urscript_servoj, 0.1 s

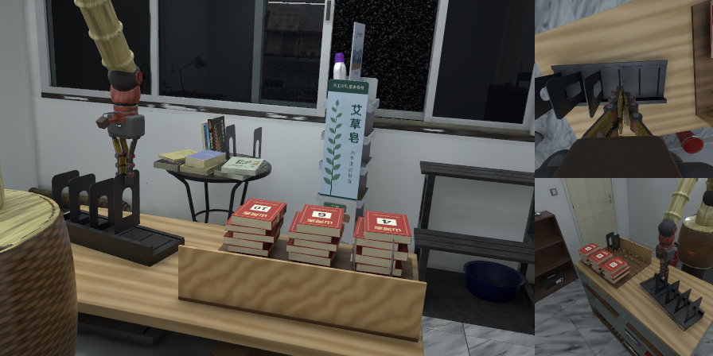R joints 2 25 33 83 2 38 15, 635 -11 195, 1 2 -100, -30 -95 -2, 1. Torso joints 407. Base. Camera -595 -602 588, 95 15 -27, 17 -98 5
servoj([0.0276, 0.4301, 0.5840, 1.4561, 0.0270, 0.6553, 0.2535])
rq_move(252)
set_torso([0.407])
set_base([0.000, 0.000, 0.0000])

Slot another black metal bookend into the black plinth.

servoj([0.0253, 0.4296, 0.5837, 1.4563, 0.0269, 0.6561, 0.2558])
rq_move(255)
set_base([0.000, 0.000, -0.0001])
